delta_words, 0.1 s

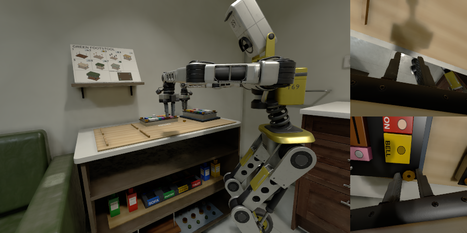R 80 181 1412, -1 100 0, -63 0 -78, 30. L -36 149 895, 0 100 -1, 80 0 61, 31. Base. Camera 1075, -1 18 98, 100 4 0

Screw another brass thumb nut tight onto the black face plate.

R tipaway 0 L right 0 tipaway 0 B500500500
